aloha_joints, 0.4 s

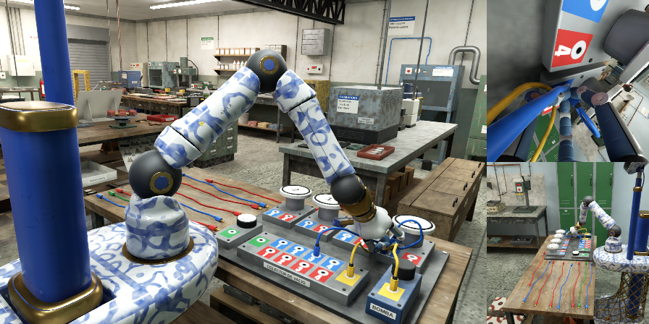R joints 24 43 -27 112 119 34 -130, 522 -367 919, 65 -24 -72, 69 -21 69, 3, tips 0 -3 143, 5 7 146, -17 3 146. Torso joints 570. Base. Camera -373 -605 1363, 74 62 -26, 64 -76 3
[0.414, 0.750, -0.476, 1.956, 2.078, 0.598, -2.274, 0.02, 0.000, -0.003, 0.143, 0.005, 0.007, 0.146, -0.017, 0.003, 0.146, 0.570, 0.000, 0.000, 0.000]

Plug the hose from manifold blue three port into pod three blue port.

[0.412, 0.750, -0.477, 1.958, 2.082, 0.600, -2.277, 0.00, 0.000, 0.003, 0.138, -0.013, -0.007, 0.133, 0.003, -0.002, 0.135, 0.569, 0.000, 0.000, 0.000]
